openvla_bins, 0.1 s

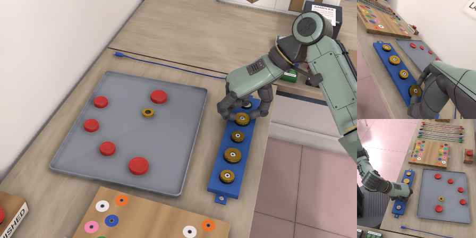R 154 -2 971, -6 72 69, -99 6 -15, 17, tips 22 30 129, 23 80 131, 8 53 76, -13 51 67. Camera 681, 5 -72 -69

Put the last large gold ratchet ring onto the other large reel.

128 127 127 128 128 128 40 128 127 128 128 128 128 128 128 128 128 128 128
